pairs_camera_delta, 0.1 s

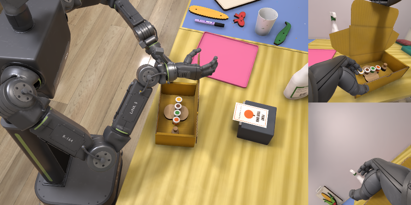R 168 -152 1017, 65 -63 42, 76 53 -38, 50, tips 13 9 104, 18 71 105, 3 71 105, -10 71 102, -22 73 92. L 34 -89 1254, -12 97 20, -99 -13 5, 37, tips 13 -14 105, 18 -64 105, 3 -64 105, -10 -65 102, -23 -67 92. Base. Camera 1091, 0 -57 -82

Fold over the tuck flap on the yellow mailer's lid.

R: position x=-23 y=+6 z=+13 rotation rx=+0.0 ry=+2.6 rz=-1.8 grip=+1 thumb thumb_x=+0 thumb_y=+0 thumb_z=+0 index index_x=+0 index_y=+0 index_z=+0 middle middle_x=+0 middle_y=+0 middle_z=+0 ring ring_x=+0 ring_y=+0 ring_z=+0 little little_x=+0 little_y=+1 little_z=+0 | L: position x=+0 y=+2 z=+2 rotation rx=+0.1 ry=-0.3 rz=+0.2 thumb thumb_x=+0 thumb_y=+0 thumb_z=+0 index index_x=+0 index_y=+0 index_z=+0 middle middle_x=+0 middle_y=+0 middle_z=+0 ring ring_x=-1 ring_y=+1 ring_z=+1 little little_x=+0 little_y=+0 little_z=+0 | base forward=+0 left=+0 turn_left=+0.0
